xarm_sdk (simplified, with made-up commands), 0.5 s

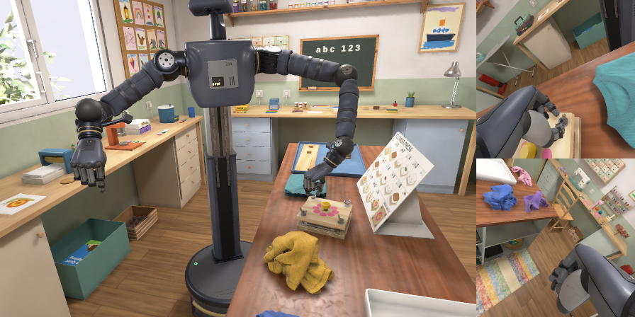R 578 -445 294, 0 -1 -100, 100 0 0, 0, tips 21 44 80, 17 48 125, 6 43 74, -10 40 66, -22 39 60. L 409 283 82, 0 1 -100, 18 98 1, 9, tips 13 -30 124, 15 -63 125, 7 -44 75, -10 -40 66, -21 -39 59. Base. Camera 1393 -238 629, -92 20 -34, 23 97 -5
right.set_servo_cartesian([578.3, -444.5, 294.2, -180.0, 0.3, 90.0])
right.set_gripper_position(0)
right.move_thumb(20.8, 44.2, 80.5)
right.move_index(17.2, 48.0, 124.6)
right.move_middle(6.2, 43.4, 74.4)
right.move_ring(-10.2, 40.2, 66.3)
right.move_little(-21.9, 39.0, 59.8)
left.set_servo_cartesian([408.8, 282.9, 81.8, 179.5, -0.2, 169.8])
left.set_gripper_position(80)
left.move_thumb(13.2, -29.6, 123.8)
left.move_index(15.4, -63.2, 124.9)
left.move_middle(6.7, -44.1, 74.5)
left.move_ring(-9.7, -39.8, 66.0)
left.move_little(-21.4, -38.9, 59.5)
base.move(0.0, 0.0, 0.0)

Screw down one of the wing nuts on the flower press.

right.set_servo_cartesian([578.3, -445.1, 293.9, -180.0, 0.3, 90.0])
right.move_thumb(20.7, 44.1, 80.4)
right.move_index(16.9, 47.8, 124.7)
right.move_middle(6.1, 43.8, 74.0)
right.move_ring(-10.4, 39.6, 67.0)
right.move_little(-21.8, 39.0, 59.7)
left.set_servo_cartesian([410.5, 280.9, 97.2, 180.4, 0.1, 235.6])
left.set_gripper_position(54)
left.move_thumb(15.3, -31.4, 124.1)
left.move_index(15.4, -62.6, 125.3)
left.move_middle(5.7, -43.1, 74.5)
left.move_ring(-10.4, -39.9, 65.4)
left.move_little(-21.2, -38.9, 59.5)
